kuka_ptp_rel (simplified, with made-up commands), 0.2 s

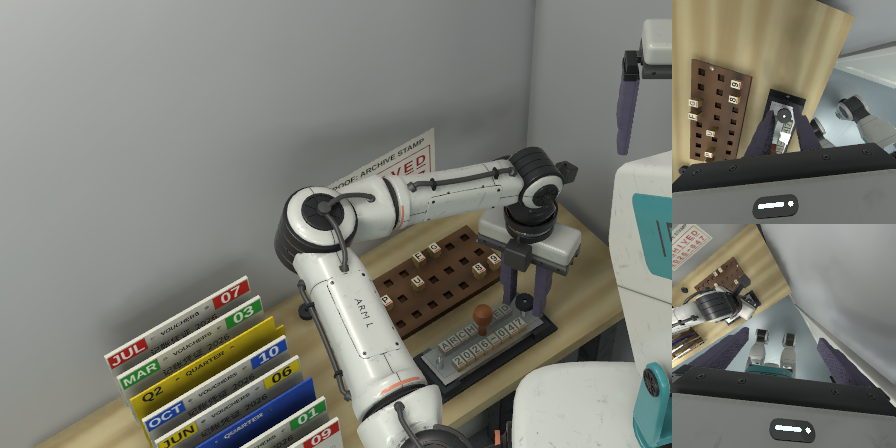R joints 145 0 -119 52 149 -107 46, 440 -32 1188, 0 0 -100, 0 -100 0, 128. L joints 106 32 -111 99 102 -76 38, 464 136 836, 0 0 -100, -43 -90 1, 34. Torso joints 269. Camera -490 200 2149, 63 13 -76, 10 -99 -9

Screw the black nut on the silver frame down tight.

R: PTP_REL {A1 -0.02, A2 -0.10, A3 0.00, A4 -0.29, A5 0.00, A6 -0.18, A7 -0.09}
L: PTP_REL {A1 1.83, A2 -0.52, A3 -2.27, A4 0.17, A5 1.39, A6 1.60, A7 22.98}
SET_torso({t1 -0.8})
